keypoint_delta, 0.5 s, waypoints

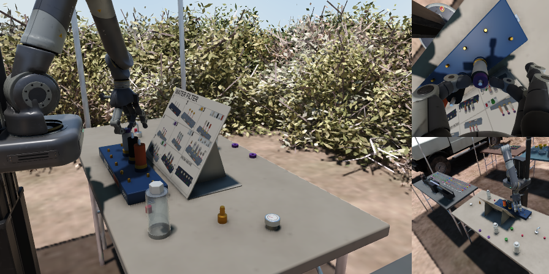R -324 375 1246, 0 100 0, 30 0 95, 35, tips 0 -30 157, 30 102 173, 0 28 160, -30 102 173. Base. Camera 518, -1 31 95, 100 2 0

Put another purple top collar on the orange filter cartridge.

R500479500498499495501499504t500498500i500521485m500502500r500522485 B500500500
